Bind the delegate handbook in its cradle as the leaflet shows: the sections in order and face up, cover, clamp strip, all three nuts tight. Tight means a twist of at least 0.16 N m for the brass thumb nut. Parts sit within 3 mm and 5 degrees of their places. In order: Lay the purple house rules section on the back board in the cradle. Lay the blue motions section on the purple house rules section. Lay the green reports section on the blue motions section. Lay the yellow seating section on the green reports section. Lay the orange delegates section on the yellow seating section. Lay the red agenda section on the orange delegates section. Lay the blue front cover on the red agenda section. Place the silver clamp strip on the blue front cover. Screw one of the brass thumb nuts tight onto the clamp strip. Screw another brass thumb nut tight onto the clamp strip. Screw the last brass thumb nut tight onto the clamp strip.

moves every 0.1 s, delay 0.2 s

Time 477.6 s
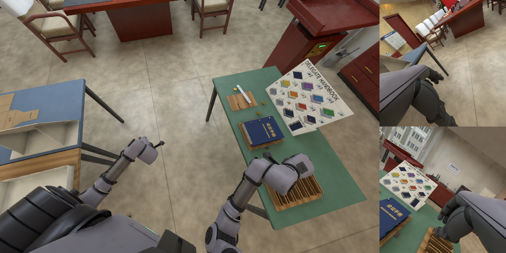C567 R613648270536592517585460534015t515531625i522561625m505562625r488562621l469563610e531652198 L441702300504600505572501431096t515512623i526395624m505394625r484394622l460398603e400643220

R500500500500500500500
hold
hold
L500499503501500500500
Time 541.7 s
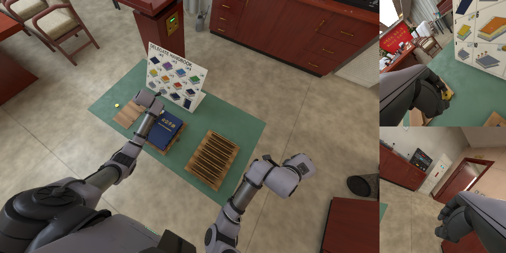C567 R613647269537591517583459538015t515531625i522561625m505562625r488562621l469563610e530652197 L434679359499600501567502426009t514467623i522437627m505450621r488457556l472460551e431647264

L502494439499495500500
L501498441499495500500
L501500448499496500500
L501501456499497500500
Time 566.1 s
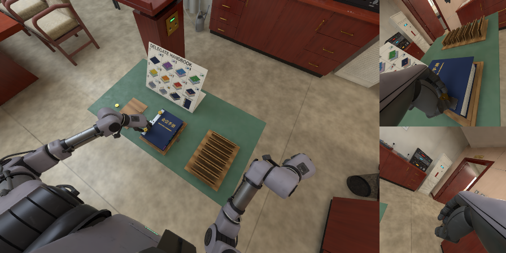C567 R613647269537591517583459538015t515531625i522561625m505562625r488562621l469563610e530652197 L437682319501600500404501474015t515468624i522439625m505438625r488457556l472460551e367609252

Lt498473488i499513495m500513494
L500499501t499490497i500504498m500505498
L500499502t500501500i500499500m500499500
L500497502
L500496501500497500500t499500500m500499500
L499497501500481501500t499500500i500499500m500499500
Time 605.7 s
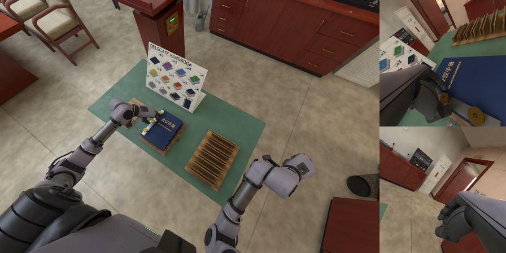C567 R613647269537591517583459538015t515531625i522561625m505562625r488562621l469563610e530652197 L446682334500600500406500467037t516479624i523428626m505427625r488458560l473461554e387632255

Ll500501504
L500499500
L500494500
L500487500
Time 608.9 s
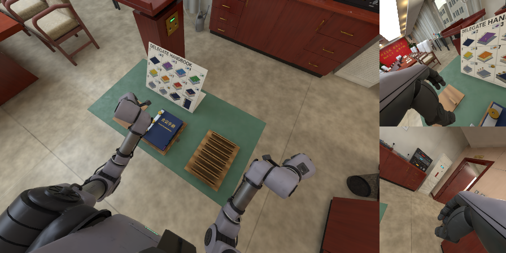C567 R613647269537591517583459538015t515531625i522561625m505562625r488562621l469563610e530652197 L434651341501598520555516418062t515492625i524415626m505415626r489459566l473462560e416649248

hold
hold
hold
hold
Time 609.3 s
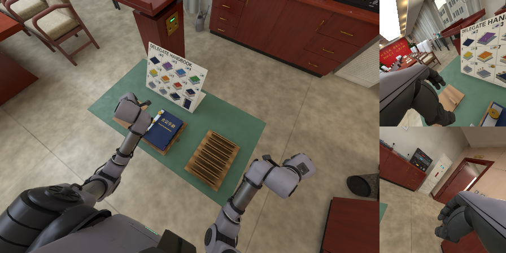C567 R613647269537591517583459538015t515531625i522561625m505562625r488562621l469563610e530652197 L434651341501598520555516418062t515492625i524415626m505415626r489459566l473462560e416649248

done
